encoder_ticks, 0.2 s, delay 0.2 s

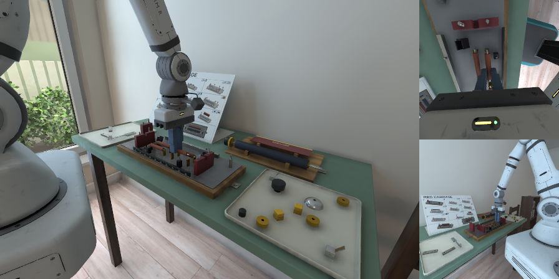R joints -12 18 136 0 27 84, 408 75 70, 0 0 -100, -95 -31 0, 11. Torso joints 467. Base. Camera 179 -402 307, 55 75 -37, 81 -58 4
1909,2248,3594,2049,2351,3005,11,467,0,0,2048

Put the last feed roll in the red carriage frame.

1908,2255,3593,2048,2345,3006,0,467,0,0,2048
